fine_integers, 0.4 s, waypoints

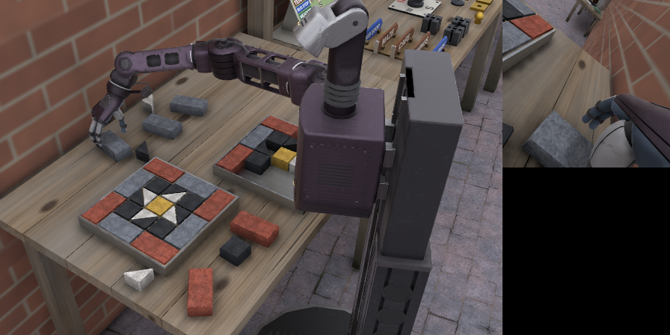R 640 -247 51, 0 0 -100, 61 79 0, 64, tips 13 1 105, 20 77 105, 5 77 105, -9 34 56, -18 33 50. Base. Camera 73 914 1002, 12 -75 -65, -99 -16 0
63953,-24713,5113,-10128,-29732,50,6421,1279,57,10465,2027,7731,10532,549,7744,10547,-868,3389,5581,-1805,3289,4960,0,0,0

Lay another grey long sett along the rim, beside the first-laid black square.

63882,-24735,4731,-10118,-29741,44,6205,1282,259,10466,2026,7490,10531,547,7503,10547,-871,3387,5588,-1777,3300,4960,-10,16,1
